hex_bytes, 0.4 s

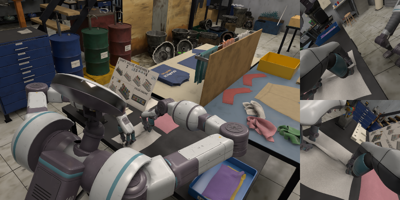R 32 920 1112, 1 100 0, -74 0 67, 1, tips 21 42 154, 29 62 155, 6 65 155. L -95 920 979, 0 100 0, -74 0 67, 8, tips 21 -42 153, 29 -72 155, 6 -70 155. Base. Camera 941, 3 53 85, 100 -5 0

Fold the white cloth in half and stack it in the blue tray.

800800800800800800FFF80B8597EC8017C47F08007DA8018017FD809800800800FFF8007FF7FA80A86A7FB7FD846804800800800
